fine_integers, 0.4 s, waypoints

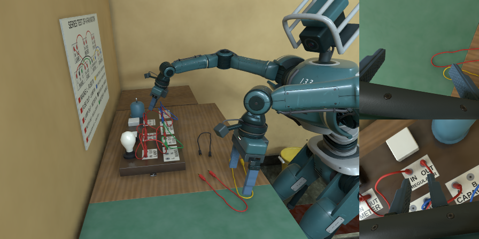R 667 -378 124, 42 -14 -90, -31 -95 0, 29. L 443 358 174, 19 0 -98, 0 -100 0, 110. Base. Camera 641 956 595, -8 -92 -38, -99 10 -5
66683,-37776,12351,29547,-4776,6838,2854,44342,35774,17426,31245,-38,2924,11000,0,0,0

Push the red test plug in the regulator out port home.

67576,-38119,10500,29538,-4788,6837,2855,44345,35762,17395,31239,-36,2919,11000,-21,22,6
